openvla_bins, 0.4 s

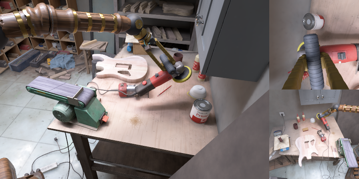R 188 -145 1052, 61 49 62, -76 58 30, 37. Camera 908, 2 -75 -66

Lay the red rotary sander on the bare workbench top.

149 180 155 128 128 128 50
